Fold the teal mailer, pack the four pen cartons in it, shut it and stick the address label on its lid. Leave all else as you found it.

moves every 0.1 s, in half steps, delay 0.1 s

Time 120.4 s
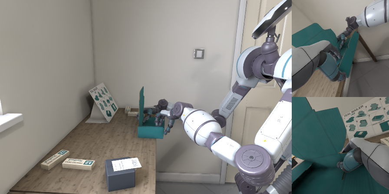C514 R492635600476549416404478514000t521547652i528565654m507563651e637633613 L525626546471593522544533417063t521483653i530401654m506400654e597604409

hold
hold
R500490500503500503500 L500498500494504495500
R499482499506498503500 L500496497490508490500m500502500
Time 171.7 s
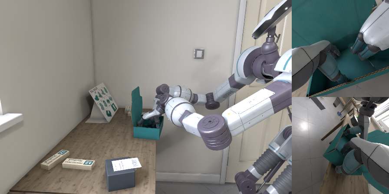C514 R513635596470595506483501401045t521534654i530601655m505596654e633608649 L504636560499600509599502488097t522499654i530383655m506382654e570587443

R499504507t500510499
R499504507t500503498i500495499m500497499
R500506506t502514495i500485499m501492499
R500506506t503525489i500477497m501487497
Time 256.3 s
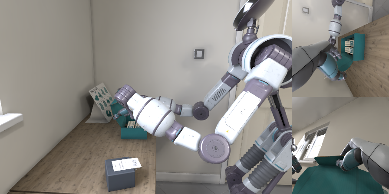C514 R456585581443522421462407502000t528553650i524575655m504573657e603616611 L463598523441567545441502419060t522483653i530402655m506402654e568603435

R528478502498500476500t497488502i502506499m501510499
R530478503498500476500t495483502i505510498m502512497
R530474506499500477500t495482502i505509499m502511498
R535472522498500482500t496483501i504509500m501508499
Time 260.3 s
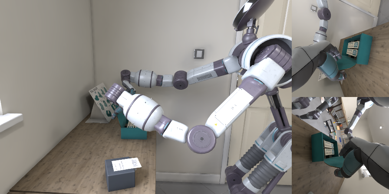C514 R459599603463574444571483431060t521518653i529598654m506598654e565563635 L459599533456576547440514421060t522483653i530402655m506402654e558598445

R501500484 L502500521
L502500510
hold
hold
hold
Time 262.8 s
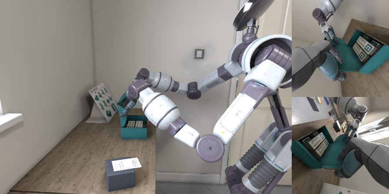C514 R466597597443581485505485401044t521516653i530569655m506593655e595587651 L464597540444581517493516402047t521484653i530430655m506405654e569609448

R497504492t501509499i500498498m500498499 L497502509t501496500i500504500
Rt501512499i500497497m500497499 Lt501493500i500502499m500501500
Rt501511499i500496498m500497499 Lt501489499i500502498m500502500
Rt500510499i500495499m500496500 Lt501488499i500503498m500503500
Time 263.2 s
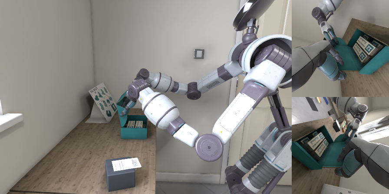C514 R465598596444581485504484401034t522523653i530564653m506591654e595587651 L464598541444581516494516401041t521481653i530435654m506405654e569609450

hold
Rt500507499i500496500m500497500 Lt500490499i500504499m500504499
Rt500507499i500497500m500497500 Li500504500m500504500
Rt500508499i499497500m500497500 Lt500491499i500504500m500504500
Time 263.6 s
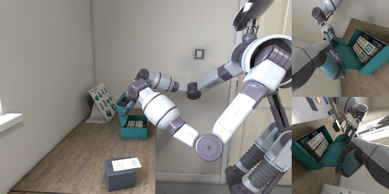C514 R465598596444581485504484401026t522528652i530560653m506587654e595587651 L464598541444581516494516401031t522475653i530438653m506409654e569609450

Ri499497500m500497500 Lt500491499i500504500m500503500
Rt501508500i500497500m500497500 Lt500491499i500504500m500504500
Rt501508499i500497499m500497500 Lt500491499i500504500
Rt501508499i500497499m500497500 Lt500491499i500504499m500504500
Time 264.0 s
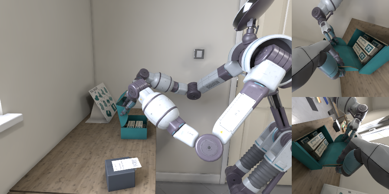C514 R465598596444581485504484401019t522531653i529557653m506584654e595587651 L464598541444581516494516401022t522471653i530442653m506414654e569609450

Rt500509499m500496500 Lt500491499m500504500
Lt500491498
Rt500508499m500497500 Lt500491499m500503500
Rt500507499m500498500 Lm500503500
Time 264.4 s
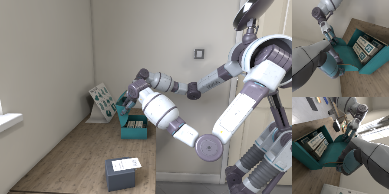C514 R465598596444581485504484401012t522535653i529555652m506579654e595587651 L464598541444581516494516401014t522466653i530446652m506418654e569609450

Rt500507499m500498500 Lt500492499
Rm500498500 Lt500492498m500502499
Rt500507499 Lm500502499
Rm500498499
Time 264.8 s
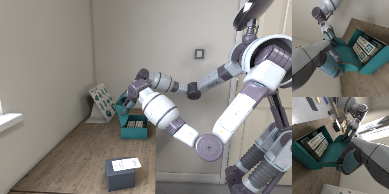C514 R465598596444581485504484401009t522536653i529555652m506577654e595587651 L464598541444581516494516401011t522464653i530445652m506421654e569609450

Rt500507498i500498499
L501500501i499502499
R507504496500500506500m500499500 L507502504500500506500
R514506491499500513500 L514504505502500513500
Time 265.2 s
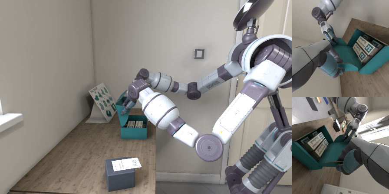C514 R465598596443581485504484401008t522537653i529556652m506576653e595587651 L464598541444581516494516401010t521464653i529445652m506422653e569609450

R521508489499500518500 L521506506502500518500
R522508491499500521500t501506499 L524508506502500521500t501493499
R521510489498500523500 L523508508502500521500
R521510489498500523500 L523508508502500521500
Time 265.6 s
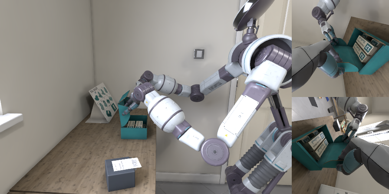C514 R469599594434573485505484401008t521537652i529556652m506575653e602592652 L467599542434573517492516402010t521464653i529445652m506422653e575613448

R521512489499500521500 L522510509502500521500
R521512489499500521500 L523510508502500521500
R520512491499500521500 L523512508502500521500e549526497
R521514492499500521500t502507499 L524512506502500521500e551526496
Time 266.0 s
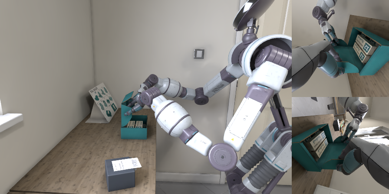C514 R473600592422561485507484401009t521537653i530556653m506575653e613600652 L471600543423561517490516402011t521465653i529444652m506422653e585618445

R521516495499498521500 L524514506502502521500e551522493
R523518496499498521500 L524516504502502521500e549520489
R521520498499498521500 L523518502502500521500e549518486
R521522495499500521500 L523520502502500521500e549518486
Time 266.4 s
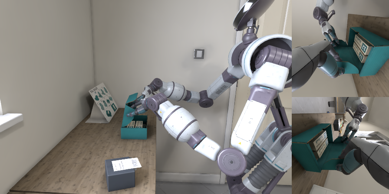C514 R476602592415551485509485402009t522537653i530557653m506575653e620604651 L475602544416551519488516402012t521465653i529444653m506422653e592621444

R520524497499500521500 L523522502501500523500
R520526497499498521500i500496498 L523524502501500523500
R520526497499498521500 L523526502502502521500
R518528498499498521500 L520526502502502521500
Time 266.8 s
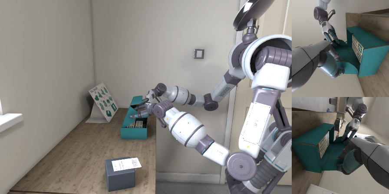C514 R481605592409538484511486402009t521537653i530557653m506575653e630610648 L479605544409538518486514402012t520465653i529444653m506422653e602625441

R518530498499498521500 L520528502501502520500t503492498
R518534498499498521500 L520532502501500520500
R516534498499500521500 L518532501502500521500
R516536498499500521500 L518536501502502521500
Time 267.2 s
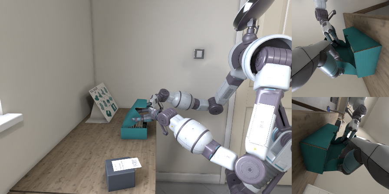C514 R484610592404524484514487402009t521537653i530557653m506575653e638616643 L483609544405524519484513402011t520465653i529444653m506422653e609625437

R514538497498498520500 L516538501501502520500
R514540497499498518500i499495498 L516540501502502518500
R508530497499498513500t503507498 L510530501502502513500
hold
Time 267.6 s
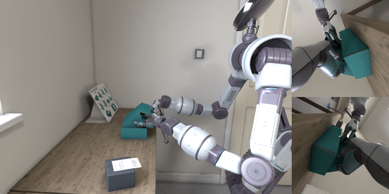C514 R487616592402510483516489402009t521537653i529557653m506575653e646624632 L486616544403510520481512403011t520464653i529444653m506422653e613623428

R499504499 Lt504493499
hold
Rt503507499
hold
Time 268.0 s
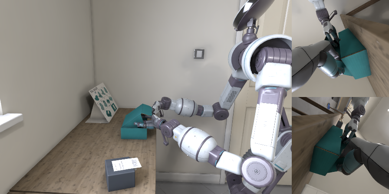C514 R487616592402510483516488402009t521536653i529557653m506575653e646624632 L486616544403510521480512403011t520465653i529444653m506422653e613623428

Rt502504499i500498499
R499502499t500501500i500499500
Rt500499500i500501500m500501500
Ri500501500
Rt500499500i500504501m500502500
Ri500504500m500502500
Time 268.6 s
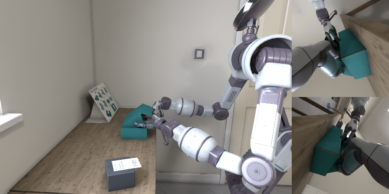C514 R488616591402510483516488402012t520533653i529555652m506576653e646624632 L486616544403510521480512403011t520465653i529444653m506422653e613623428

Rt501499499i500509502m500503500
Ri500511502m500502500
Rt501499499i500510502m500501500
Rm500498500
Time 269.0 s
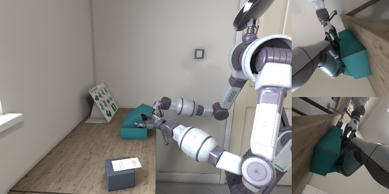C514 R487616591402510483516489402019t520531652i529561654m506578653e646624632 L486616544403510521480512403011t520464653i529444653m506422653e613623428

Rt501501500i500499499
Rt501502500
Rt502503500
R499500499
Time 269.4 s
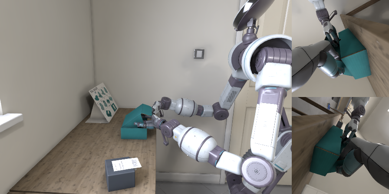C514 R487617591402510482516489402019t520530652i529562653m506576653e646624632 L486616544403510521480512403011t520464653i529444653m506422653e613623428

hold
Rt501504500
R500500500t501504500
Li500504498
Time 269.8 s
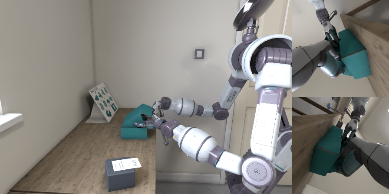C514 R487616591402510483516489402018t521531653i529562653m506576653e646624632 L486616544403510521480512403011t520465653i529444653m506422653e613623428

hold
R499498499
Rt501504499 Lt504493499i500504499
hold
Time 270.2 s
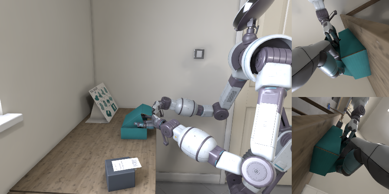C514 R487616591402510483516489402018t522531653i529562653m506576653e646624632 L486616544403510521480512403011t520465653i529444652m506422653e613623428

hold
hold
R519498507
R539496514t500499500i500507501m500505501
R557496521t500495500i501516501m500509501
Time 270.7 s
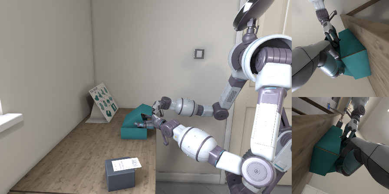C514 R488616592402510482516489402017t522532652i529562653m506576653e647624632 L486616544403510521481512403011t521465653i529444653m506422653e613623428

R562494522499502499500t500489501i501519501m500512501
R562484528494508492500t500487501i501521501m500512501e569486532
R560476529488516483500t500491501i500518501 Lt504492498m500501500
R556466531482524475500t500497500m499505500
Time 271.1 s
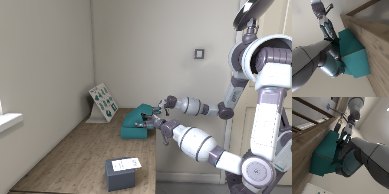C514 R500614596402512485514487402041t522523653i530581654m506588654e659623636 L486616544403510521480512403010t521464653i529444652m506422653e613623428

R549464527479530469500t500501500m499503500
R543458524476532470500t500502500m499502500e552480527
R542460523476532470500t500503500e543516469
R536462517475532468500e525540430
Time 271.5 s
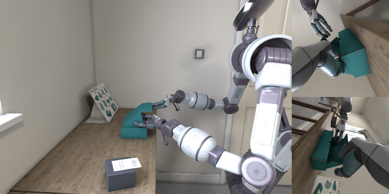C514 R512607603405533502488472405052t522521653i530593655m506594655e674618644 L486616544403510521480512403009t521463653i529444652m506423653e612622427

R524460509475534468500e499546417
R507464496475534468500e466554399 Lt503494499
R492468482476534467500m500499500e433558385
R481468471476534467500e404552380
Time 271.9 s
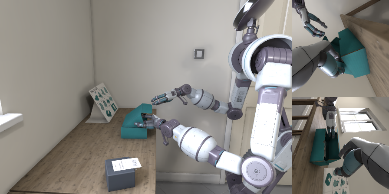C514 R516600605417553515461463416050t522523653i530593655m505594655e669627625 L486616544403510521480512403009t522463653i529444652m506423653e613622428

R475468465476536467500e390538386
R472468463476534467500e386518426
R472466463475534465500e387496474
R473468464475534465500e387482506
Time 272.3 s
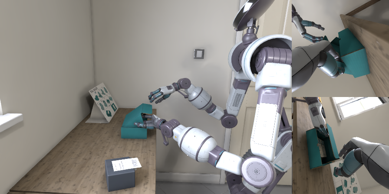C514 R512595598436574522434463435050t522523653i530593655m505593655e647632610 L486616544403510521480512403009t522463653i529444653m506423653e613623428

R472468465476534467500e385472520
R472470465476532467500e383468513
R472468465476532467500e381462506
R472472463476532467500e384456509 Li500504498
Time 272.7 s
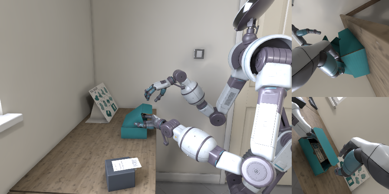C514 R509590592457588522416470455050t522523653i530593655m505593655e630628613 L486616544403510521480512403009t522463653i529444653m506423653e613623428

R472476460478532468500e392450519
R469488454479530469500e403448518
R464500444478528471500e414450512
R461514436479528472500e427454505
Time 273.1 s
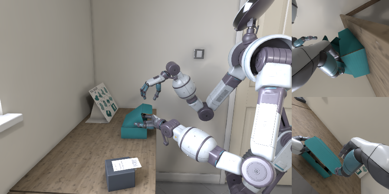C514 R504586584482597514403485479050t522523653i530593655m505593655e608618615 L486616544403510521480512403009t522463653i530444652m506423653e613623428

R460524432481526477500e436458500
R467534442485520481500e458470504
R476542458488514486500e478482509
R488542481493508493500e500498511
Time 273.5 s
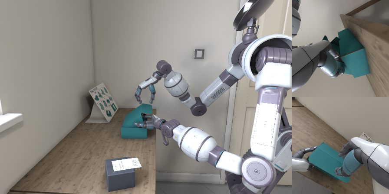C514 R497592570503600503400503499050t522523653i530593655m505593655e594609617 L486616544403510521480512403009t522463653i530444652m506423653e613623428

R496540493e516508507
R500530500
hold
hold
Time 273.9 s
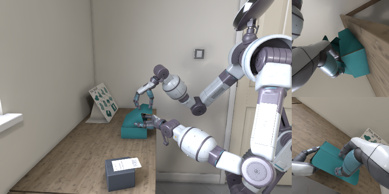C514 R496598568505600500400505502050t522523653i530593655m505593655e596610617 L486616544403510521480512403009t522463653i530444652m506423653e613622428

hold
Lt502496499i500502499
L501500501t500499500i500501500
Lt500501500i500499500m500499500
hold
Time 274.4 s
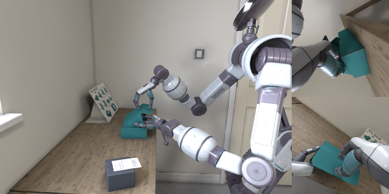C514 R496598568505600500400505501050t522523653i530593655m505593655e597610618 L486616544403510521480512403011t521464653i530443653m506423653e613622428

Lt501501500i500499500m500498500
Lt501500500i501493502m500498500
Lt501502499i500494500m500497500
Li501492500m500498500
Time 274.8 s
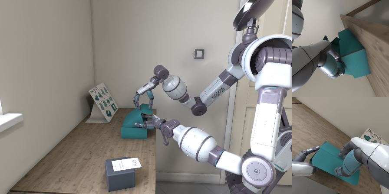C514 R496598568505600500400505501050t522523653i530593655m505593655e597610618 L486616544403510521480512403013t521466653i530445652m506421653e613622428

Lt501502500i500494500m501500500
Rm501500500 Lt500500501i500494501m500501500
Lt500498501i500492502m500501501
L500498500t500497500i500489501m499501501
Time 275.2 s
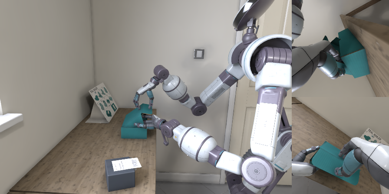C514 R496598568505600500400505501050t522523653i530593655m506593655e597610618 L486616544403510521480512403019t522468653i530437653m507420653e613622428

Lt500496500i500486501
hold
Lt499497500
L500498500
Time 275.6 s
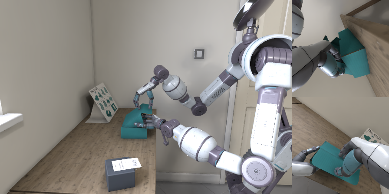C514 R496598568505600500400505501050t522523653i530593655m506593655e597610618 L486616544403510521480512403023t522466653i530423654m506421654e613622428

hold
Lt499497499
Rm499500500
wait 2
L520498494t500501499i500496500m500496500
L539496485t500506500i500492501m500492501
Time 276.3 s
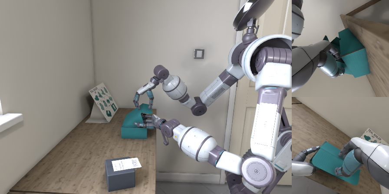C514 R496598568504600500400504501050t522523653i530593655m505594655e597610618 L486616544403510521480512403023t521465653i530422654m506421654e613622428

L554496477t500511500i500489500m500490500e558506486
L557492474t500509500i500492500e562504481
L556488464t500505500m500496500
Rm501499500 L549482450
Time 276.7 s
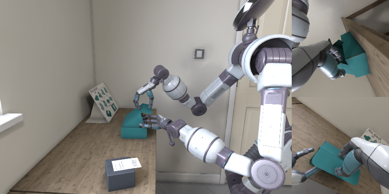C514 R496598568504600500400504501050t522523653i530593655m505594655e597610618 L496615540403510521480512403041t521473653i530412654m506411654e623623424

L540476434
Rm501498500 L523468426500500497500
L478452438500498489500
L431440460496496477500
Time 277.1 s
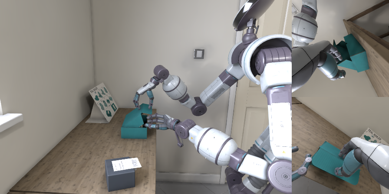C514 R496598568504600500400504501050t522523653i530593655m506594655e597610618 L504610528403511521480512403044t521474653i530410654m506410655e630617412

Rm500498499 L399442485496496466500e404514550
L390456500494494456500
Rm499499499 L397474516494494451500
L407490525496494449500
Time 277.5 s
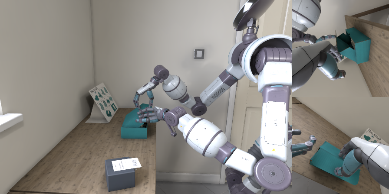C514 R496598568504600500400504501050t522523653i530593655m506593654e597610618 L487601523407532518485513402044t521474653i530410654m506410655e614617417

L420506538496494449500e374490582
L429516546494492448500
Rm500499501 L438524554494492448500
L442526558493494449500
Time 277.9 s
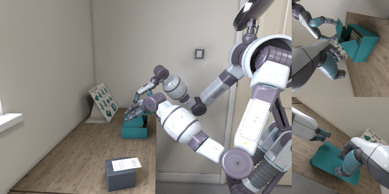C514 R496598568504600500400504501050t522523653i530593655m505593654e597610618 L471602529423563512495513401044t521474653i530410654m506410655e588616433

L448530564493494449500
L453528568496494449500
L457526572496494449500
L458524576494494451500
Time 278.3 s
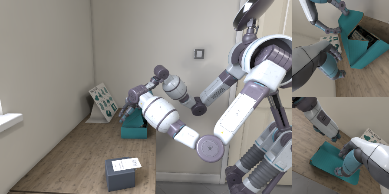C514 R496598568504600500400504501050t522523653i530593655m506593655e597610618 L461609541449586506504509400044t521474653i530410654m506410655e567608450

Rm501500500 L459524579493494452500
L461528582496494455500
L469528567498496468500e443440567
L479528549498496482500e464456538
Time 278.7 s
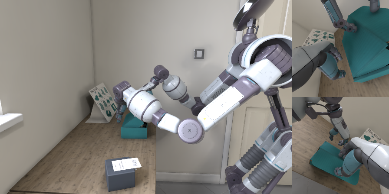C514 R496598568504600500400504501050t522523653i530593655m506593655e597610618 L454615557481598501510503401044t521474653i530410654m506410655e551597471

Rm499501500 L486518520498498493500e483480515
Le497498506
L501502499
hold
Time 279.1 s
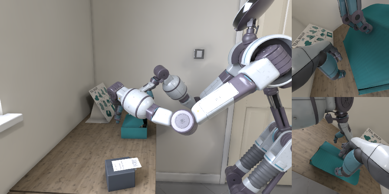C514 R496599568505600500400505501050t522523653i530593655m506594654e597610618 L452619563490600500511501401044t521474653i530410654m506410655e546591476

hold
hold
L506518503
L513536507
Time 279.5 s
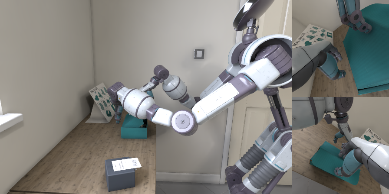C514 R496598568504600500400504501050t522523653i530593655m505594654e597610618 L452619563490599500511501401044t521474653i530410654m506410655e546591476

Rm500499500 L523544508
L524530506
R500506503500500511500 L517516502
R502512507501500523500
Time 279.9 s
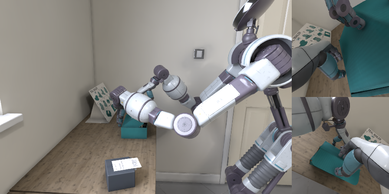C514 R496598568504600500400504501050t522523653i530593655m505594654e597610618 L456626564490599500511501401044t521474653i530410654m506410655e549595476

R503516508499500530500 L501500499
R500516508500500533500t499500500
R497520506500500533500m501500500 Lt501500501
R496522502500500533500
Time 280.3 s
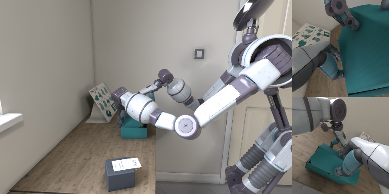C514 R495601569487599500401487501050t522523653i530593655m506593654e607615621 L456626564490599500511501401044t520474653i530410654m506410655e550596475

R492526500501500531500
R489530500501500528500 Lt502500500
R487536502501500525500m499500500
R487542502501500520500
